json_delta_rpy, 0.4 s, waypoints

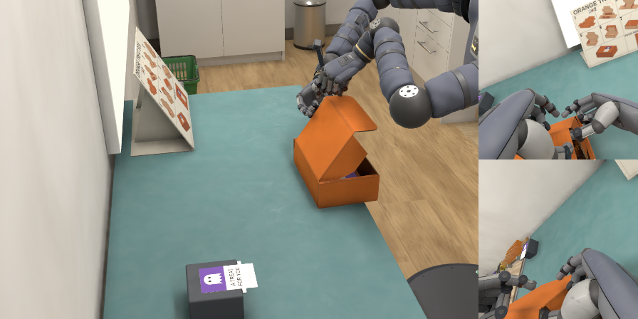R 522 -92 174, -14 99 -8, 93 10 -37, 35, tips 20 10 124, 15 76 125, 6 43 74, -10 40 66, -21 39 60. L 488 -86 219, 10 -24 -97, -98 -21 -5, 27, tips 16 -21 124, 15 -83 126, 7 -43 74, -10 -40 66, -22 -39 59. Base. Camera 842 1507 952, -5 -87 -50, -100 8 -4

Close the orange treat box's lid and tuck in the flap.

{"right": {"position": {"x": 9.2, "y": -30.4, "z": -0.2}, "rotation": {"roll": -1.8, "pitch": -10.9, "yaw": 0.2}, "grip": 0.54, "thumb": {"thumb_x": -5.1, "thumb_y": -14.6, "thumb_z": 1.4}, "index": {"index_x": 0.4, "index_y": 21.0, "index_z": 1.3}, "middle": {"middle_x": 0.0, "middle_y": 0.0, "middle_z": -0.4}, "ring": {"ring_x": 0.0, "ring_y": -0.1, "ring_z": -0.9}, "little": {"little_x": -0.2, "little_y": 0.1, "little_z": -0.5}}, "left": {"position": {"x": -5.4, "y": 60.2, "z": 16.1}, "rotation": {"roll": -0.6, "pitch": 2.4, "yaw": 0.0}, "grip": 0.36, "thumb": {"thumb_x": -0.9, "thumb_y": 8.6, "thumb_z": 1.1}, "index": {"index_x": 0.0, "index_y": -0.6, "index_z": 0.0}, "middle": {"middle_x": 0.0, "middle_y": 0.0, "middle_z": 0.1}, "ring": {"ring_x": 0.0, "ring_y": 0.0, "ring_z": 0.1}, "little": {"little_x": 0.2, "little_y": 0.0, "little_z": 0.0}}, "base": {"forward": 0.1, "left": 0.0, "turn_left": 0.0}}
